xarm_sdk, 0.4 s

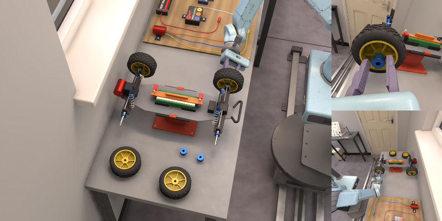R 502 197 134, 0 100 0, 90 0 43, 34. Base. Camera 463 1164 1301, 15 -53 -83, -97 -25 -2
arm.set_servo_cartesian([501.5, 196.8, 133.8, 89.8, -64.4, -179.6])
arm.set_gripper_position(396)
base.move(0.0, 0.0, 0.0)

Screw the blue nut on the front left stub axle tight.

arm.set_servo_cartesian([491.0, 196.7, 142.4, 90.1, -15.0, -179.9])
base.move(0.0, -0.1, 0.0)
